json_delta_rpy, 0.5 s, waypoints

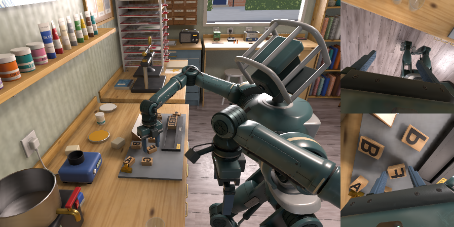R 505 -166 38, 1 1 -100, -81 -59 -1, 58. L 276 312 242, 0 0 -100, 0 -100 0, 110. Base. Camera 398 768 721, 1 -88 -48, -100 0 -2

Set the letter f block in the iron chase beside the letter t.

{"right": {"position": {"x": 0.4, "y": 0.1, "z": -1.7}, "rotation": {"roll": 0.0, "pitch": -0.1, "yaw": 0.0}, "grip": 0.30}, "left": {"position": {"x": -0.1, "y": 0.1, "z": 0.0}}, "base": {"forward": 0.0, "left": 0.1, "turn_left": 0.0}}
